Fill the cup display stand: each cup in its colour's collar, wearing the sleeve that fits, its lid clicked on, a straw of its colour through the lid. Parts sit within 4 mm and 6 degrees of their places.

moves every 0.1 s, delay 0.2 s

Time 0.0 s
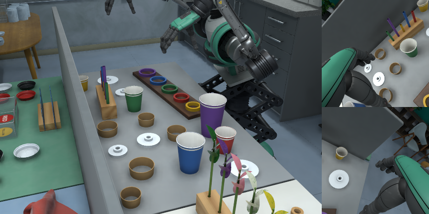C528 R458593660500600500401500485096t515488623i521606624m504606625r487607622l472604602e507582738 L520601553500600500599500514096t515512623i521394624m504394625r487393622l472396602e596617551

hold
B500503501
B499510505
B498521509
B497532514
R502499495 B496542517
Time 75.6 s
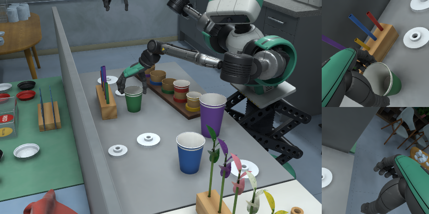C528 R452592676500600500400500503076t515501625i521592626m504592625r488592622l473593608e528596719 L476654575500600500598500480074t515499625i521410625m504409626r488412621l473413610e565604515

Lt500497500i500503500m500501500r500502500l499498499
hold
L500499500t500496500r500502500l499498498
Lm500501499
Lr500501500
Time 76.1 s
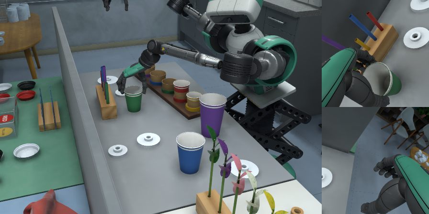C528 R452592676500600500400500503076t515501625i521592626m504592625r488592622l473593608e528596719 L476654575500600500598500480071t515497624i521411625m504411626r488415621l473417611e565604515

L501499500m500501500
hold
L501494500t499498500
L501487500
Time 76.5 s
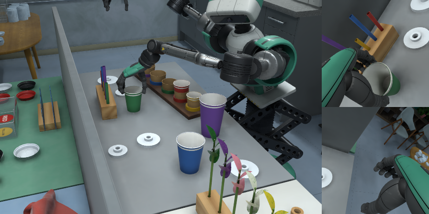C528 R452592676500600500400500503076t515501625i521592626m504592625r488592622l473593608e528596719 L476654575500600500598500480070t515497624i521411625m504411625r488415621l472415609e565604515

L503477503t500499500e502489502
L507469507i499501500e504485502
L514466514e504483503
L522468520e504483504
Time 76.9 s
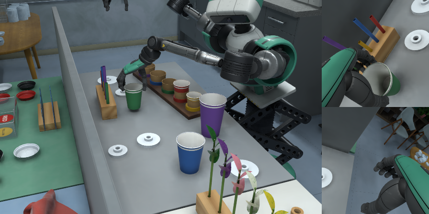C528 R452592676500600500400500503076t515501625i521592626m504592625r488592622l473593608e528596719 L476649575500600500598500480071t515497624i521411625m504411625r488415621l472415609e565602515

L529473527t500499500i500501500e504484504
L533480530e504485504
L535485533e503486505
L536489534e502485507
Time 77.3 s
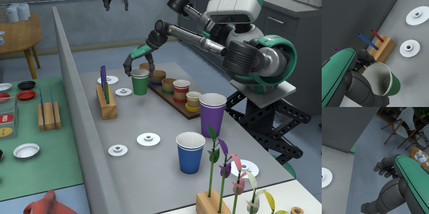C528 R452592676500600500400500503076t515501625i521592626m504592625r488592622l473593608e528596719 L484636583500600500598500480071t515497624i521411625m504411625r488416621l472415609e567595516

L537493535e500486509
L537494535e499485511
L535497533
L532501530
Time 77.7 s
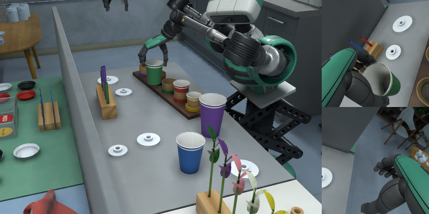C528 R452592676500600500400500503076t515501625i521592626m504592625r488592622l473593608e528596719 L499631597500600500598500480071t515498624i521411625m504411625r488416621l472415609e568589519

L525505524
L516510515
L508509508
L503505503
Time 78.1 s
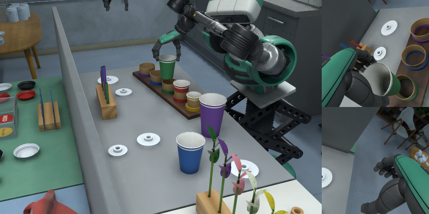C528 R452592676500600500400500503076t515501625i521592626m504592625r488592622l473593608e528596719 L512631609500600500598500480071t515498624i521411625m504411625r488416621l472415609e567585524

hold
hold
L501505501
L501511503
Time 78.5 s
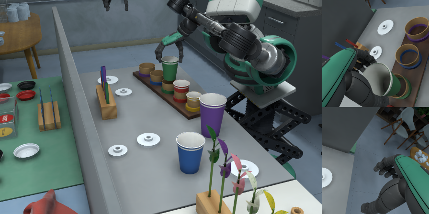C528 R452592676500600500400500503076t515501625i521592626m504592625r488592622l473593608e528596719 L514634611500600500598500479071t515498624i521411625m504411625r488416621l472415609e566585525

L501518503500499500500e496502503
L500522501e496504501
L500524500e496506499
L500524500e495508499
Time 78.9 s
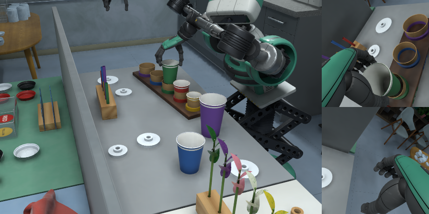C528 R452592676500600500400500503076t515501625i521592626m504592625r488592622l473593608e528596719 L514639612501600500598499480071t515498624i521411625m504411625r488416621l472415609e565586525

L499519499502500499500e497509496
L499513498503500499500
L499507497
L500503499501500500500
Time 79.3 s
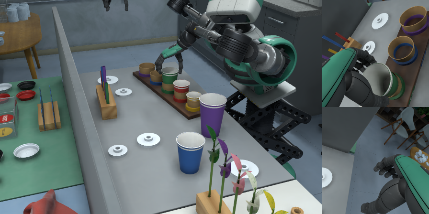C528 R452592676500600500400500503076t515501625i521592626m504592625r488592622l473593608e528596719 L514648612501600502598499480071t515498624i521411625m504411625r488416621l472415609e563589525

hold
L500499500
L501499500t500499500
L502499501i500501500
L503498502t500501500i500499500m500499500r500499500
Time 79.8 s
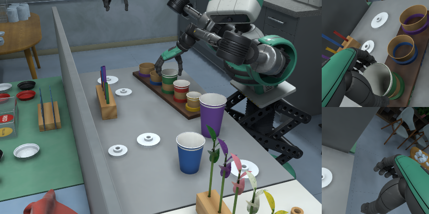C528 R452592676500600500400500503076t515501625i521592626m504592625r488592622l473593608e528596719 L514650611502600503598499480071t515498624i521411625m504411625r488416621l472415609e563591524

Lt500501500i500498500m500498500r500498500l500498500
Lt500502500i500497500m500497500r500497500l500497500
L500499500t500503500i500497500m500497500r500497500l500497500
L500496500t500506500i500494500m500494500r500493500l501496500
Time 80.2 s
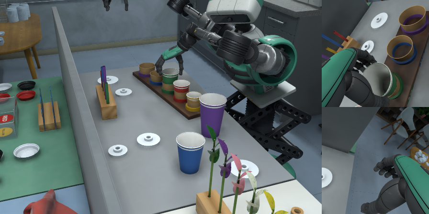C528 R452592676500600500400500503076t515501625i521592626m504592625r488592622l473593608e528596719 L515649612501600503598499480073t515499624i521410625m504410625r488414621l472413609e563590524

L501488498t500509500i500490500m500490500r500485500l500489496
L501480493t500512498i500491500m500485499r500484500l500485493
L502475481500499500500t500510497i500488497m500487498r500487499l499485492
L503474469r500491498l500492495e525497479
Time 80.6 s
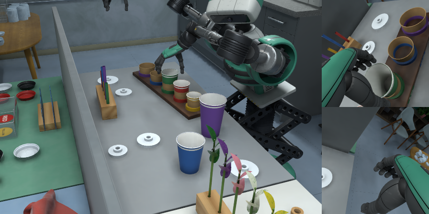C528 R452592676500600500400500503076t515501625i521592626m504592625r488592622l473593608e528596719 L515646611501600503598499480091t515507624i521401625m504402626r488403622l473405607e564590524

L505477457500498500500l500496498e534501471
L505481450500497500500
L506486446499497500500t500501500
L505489445499497500500r500499500
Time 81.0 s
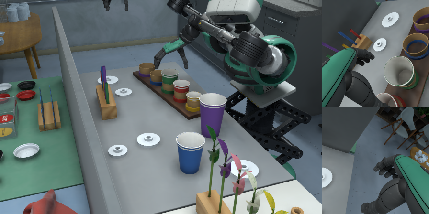C528 R452592676500600500400500503076t515501625i521592626m504592625r488592622l473593608e528596719 L516636598501600503599500483096t515515621i521391623m504391624r488391620l472393600e573589515

L505492445499497499500e541516475
L505493445499497499500e541516479
L506495445499497500500e540518483
L506496445499497500500
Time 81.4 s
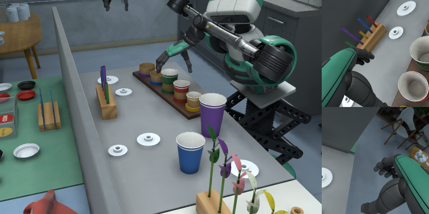C528 R452592676500600500400500503076t515501625i521592626m504592625r488592622l473593608e528596719 L518632575501600503599499487096t515515621i521391622m504391624r487390620l472393600e590596503

L505497444499497500500
L505497444499497500500
L505498445499497500500
L505499445500497500500
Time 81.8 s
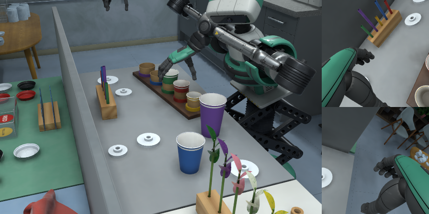C528 R452592676500600500400500503076t515501625i521592626m504592625r488592622l473593608e528596719 L520631552500600502600500491096t515515621i521391622m504391624r487390620l472393600e606604497

L505499445500496499500
L505499444499496500500
L505500445499497500500
L506501445499497500500
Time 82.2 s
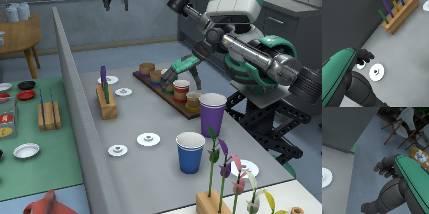C528 R452592676500600500400500503076t515501625i521592626m504592625r488592622l473593608e528596719 L522630529501600502600499496096t515515621i521391622m504391624r487390620l472393600e618611495

L506501445499497500500
L505502445499497500500
L505503445499497500500
L505505445500497500500
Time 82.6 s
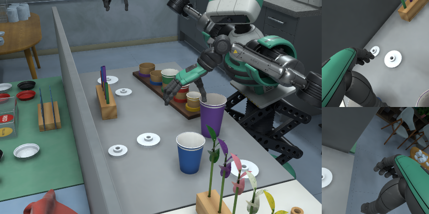C528 R452592676500600500400500503076t515501625i521592626m504592625r488592622l473593608e528596719 L524631506500600501600500500096t515515621i521391622m504391624r487390620l472393600e624615495

L505508448500497500500
L504511453499497500500
L503514466
L502514479
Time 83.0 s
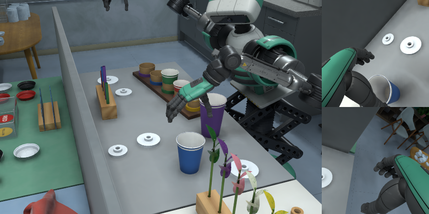C528 R452592676500600500400500503076t515501625i521592626m504592625r488592622l473593608e528596719 L526634483500600501600500504096t515515621i521391622m504391624r487390620l472393600e626617495

L501509491
hold
hold
L500499501500499500500
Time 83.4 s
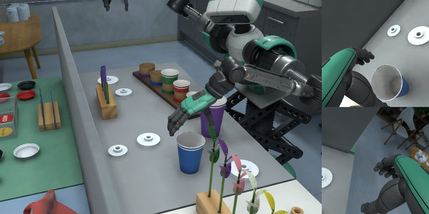C528 R452592676500600500400500503076t515501625i521592626m504592625r488592622l473593608e528596719 L527638475500600500600499505096t515515621i521391622m504391624r487390620l472393600e627618495

hold
L500504500t500495503i500505503m500505502r500505502l500506504
L499512500t500490503i500511503m500510502r500511502l500510506
L499519500t500489503i500511503m500511502r500511501l500510505
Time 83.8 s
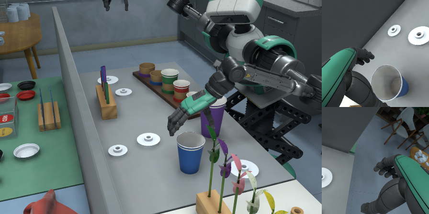C528 R452592676500600500400500503076t515501625i521592626m504592625r488592622l473593608e528596719 L527638475500600500600499506096t515515621i521391622m504391624r487390620l472393601e627618495

L499522500t500491501i500508501m500511500r500511500l500507503
L500519500i500505500m500504500r500505500l500501501
L500513500i500502500m500499500r500503500l500501501
L500508500t500495501m500499500r500504500l500503501
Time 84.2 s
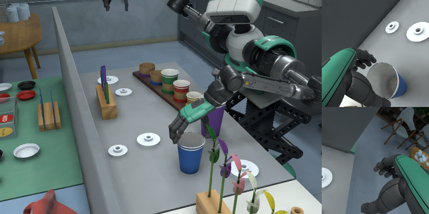C528 R452592676500600500400500503076t515501625i521592626m504592625r488592622l473593608e528596719 L526646475501600500600499506084t515503624i521403626m504404625r488404621l472404606e628619496

Lm500501500
Lt500494501i500503500m500503500r500504500l500503501
Lt500496501
Li500504501
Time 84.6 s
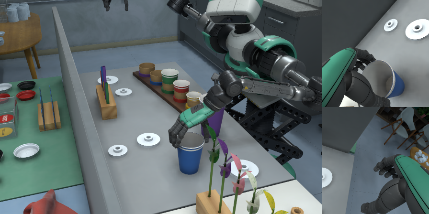C528 R452592676500600500400500503076t515501625i521592626m504592625r488592622l473593608e528596719 L526649476501600500600499506083t515502624i521403625m504404625r488408621l472407608e629619496

L501494500
L501486502i500503501
L499477509500501501500
L497471521499502501500
L495470533499504500500
